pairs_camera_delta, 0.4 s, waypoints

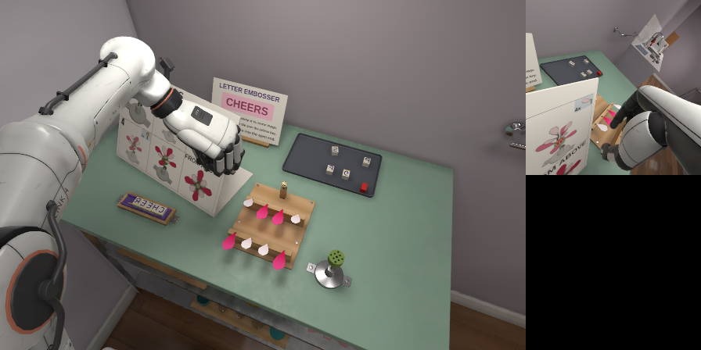R -104 -21 738, -1 65 76, 99 13 -10, 19, tips 21 38 177, 21 96 178, 9 62 105, -14 57 94, -30 55 84. Base. Camera 1634, 0 -62 -78

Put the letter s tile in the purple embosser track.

position x=+61 y=-27 z=-5 rotation rx=+0.6 ry=-16.4 rz=-20.9 grip=+1 thumb thumb_x=+0 thumb_y=+0 thumb_z=+0 index index_x=+0 index_y=-1 index_z=+0 middle middle_x=+0 middle_y=+0 middle_z=+0 ring ring_x=+0 ring_y=+1 ring_z=+0 little little_x=+0 little_y=+0 little_z=+0 | base forward=+0 left=+0 turn_left=+0.0
